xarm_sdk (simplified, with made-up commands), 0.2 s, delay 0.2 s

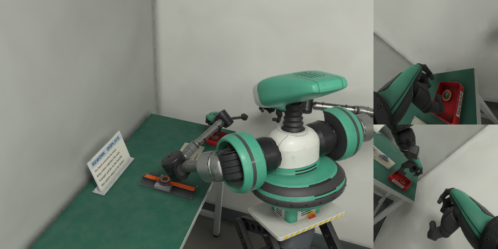R 481 -226 146, 47 0 -88, 77 49 41, 33, tips 15 14 109, 15 80 110, 6 43 74, -10 40 66, -21 39 60. L 594 -15 63, 29 -7 -95, -93 20 -30, 27, tips 16 -18 106, 16 -76 107, 6 -44 74, -10 -40 66, -21 -39 59. Base. Camera -688 748 1048, 76 -36 -54, -42 -91 1
right.set_servo_cartesian([481.3, -225.9, 145.8, 155.3, 13.1, 116.4])
right.set_gripper_position(290)
right.move_thumb(15.0, 13.7, 109.0)
right.move_index(15.3, 79.8, 110.1)
right.move_middle(6.2, 43.1, 73.9)
right.move_ring(-9.8, 40.1, 65.7)
right.move_little(-21.1, 38.9, 59.5)
left.set_servo_cartesian([594.4, -15.0, 63.3, -162.7, -0.2, -102.5])
left.set_gripper_position(240)
left.move_thumb(16.3, -17.5, 106.5)
left.move_index(16.2, -75.6, 107.4)
left.move_middle(6.3, -43.6, 74.1)
left.move_ring(-9.6, -39.8, 66.1)
left.move_little(-21.5, -39.3, 59.3)
base.move(0.0, 0.0, 0.0)

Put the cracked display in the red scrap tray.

right.set_servo_cartesian([481.3, -226.0, 145.7, 155.3, 13.2, 116.4])
right.set_gripper_position(291)
right.move_thumb(14.6, 13.5, 108.9)
right.move_index(15.2, 79.6, 110.1)
right.move_middle(6.2, 43.3, 73.6)
right.move_little(-20.8, 38.8, 59.6)
left.set_servo_cartesian([579.8, -11.7, 130.4, -152.2, -0.3, -102.5])
left.set_gripper_position(236)
left.move_thumb(16.2, -17.5, 106.4)
left.move_index(16.1, -75.7, 107.3)
left.move_middle(6.3, -43.6, 74.2)
left.move_ring(-9.7, -39.8, 65.4)
left.move_little(-20.7, -39.4, 59.5)
